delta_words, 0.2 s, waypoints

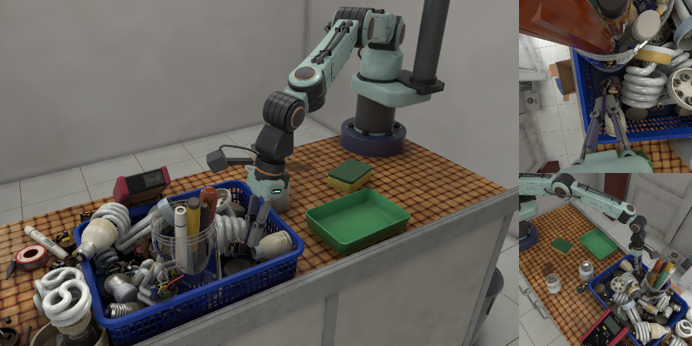R -20 415 529, -25 96 -15, -58 -2 82, 3. Camera 508, -1 50 87, 100 2 0

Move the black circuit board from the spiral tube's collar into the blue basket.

R left 2 down 24 near 5 close 3
